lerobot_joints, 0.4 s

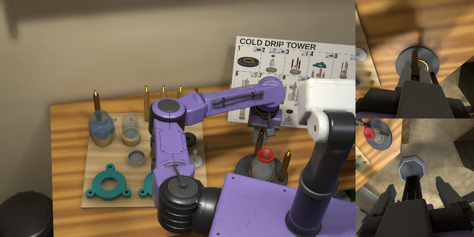R joints 146 42 69 122 101 104 -142, 341 -109 409, 0 0 -100, 0 -100 0, 94. L joints 80 28 88 78 -68 -98 87, 569 123 121, 1 0 -100, 11 -99 0, 19. Torso joints 813. Base. Camera -529 100 1377, 65 17 -74, 28 -96 2
{"right_j1.pos": 146.1, "right_j2.pos": 41.6, "right_j3.pos": 68.6, "right_j4.pos": 121.7, "right_j5.pos": 101.0, "right_j6.pos": 104.4, "right_j7.pos": -142.2, "right_grip.pos": 100, "left_j1.pos": 79.8, "left_j2.pos": 28.4, "left_j3.pos": 88.4, "left_j4.pos": 78.0, "left_j5.pos": -67.8, "left_j6.pos": -98.3, "left_j7.pos": 86.8, "left_grip.pos": 20, "t1.pos": 813.4, "forward.pos": 0.0, "left.pos": 0.0, "turn_left.pos": 0.0}

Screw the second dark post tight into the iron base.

{"right_j1.pos": 146.1, "right_j2.pos": 41.4, "right_j3.pos": 68.6, "right_j4.pos": 121.5, "right_j5.pos": 101.0, "right_j6.pos": 104.5, "right_j7.pos": -142.3, "right_grip.pos": 100, "left_j1.pos": 74.6, "left_j2.pos": 28.2, "left_j3.pos": 95.4, "left_j4.pos": 77.7, "left_j5.pos": -70.7, "left_j6.pos": -103.1, "left_j7.pos": 19.0, "left_grip.pos": 10, "t1.pos": 812.6, "forward.pos": 0.0, "left.pos": 0.0, "turn_left.pos": 0.0}
